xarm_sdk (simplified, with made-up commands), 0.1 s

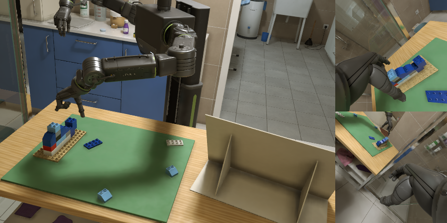R 439 -242 267, 0 0 -100, 61 79 0, 53, tips 13 6 104, 20 72 106, 6 72 105, -8 34 55, -18 33 50. L 590 329 158, 0 -2 -100, -71 71 -2, 60, tips 12 10 103, 13 -87 104, 5 -37 63, -8 -34 56, -18 -33 50. Base. Camera 863 1365 742, -48 -74 -47, -86 50 9
right.set_servo_cartesian([438.7, -241.7, 266.7, -180.0, 0.1, 142.6])
right.set_gripper_position(562)
right.move_thumb(12.6, 6.2, 104.4)
right.move_index(19.7, 72.3, 105.6)
right.move_middle(5.7, 71.8, 104.8)
right.move_ring(-8.1, 33.9, 55.3)
right.move_little(-17.6, 33.1, 49.7)
left.set_servo_cartesian([590.2, 329.2, 158.0, -179.0, -0.8, -135.0])
left.set_gripper_position(632)
left.move_thumb(12.4, 10.5, 103.1)
left.move_index(13.2, -87.4, 104.4)
left.move_middle(5.4, -36.8, 62.5)
left.move_ring(-8.1, -34.1, 55.7)
left.move_little(-17.5, -32.8, 49.6)
base.move(0.0, 0.0, 0.0)

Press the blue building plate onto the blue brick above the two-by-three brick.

right.set_servo_cartesian([438.5, -241.5, 266.8, -180.0, 0.0, 142.6])
right.set_gripper_position(561)
right.move_thumb(12.6, 6.0, 104.4)
right.move_index(19.6, 72.4, 105.6)
right.move_middle(5.7, 72.3, 104.8)
right.move_ring(-8.1, 33.8, 54.9)
right.move_little(-17.4, 33.1, 49.9)
left.set_servo_cartesian([578.5, 330.7, 152.7, -179.0, -0.8, -138.2])
left.set_gripper_position(529)
left.move_thumb(12.4, 1.0, 103.6)
left.move_index(12.2, -81.9, 104.4)
left.move_middle(5.4, -36.8, 62.4)
left.move_ring(-8.2, -34.1, 55.0)
left.move_little(-18.2, -32.8, 49.4)
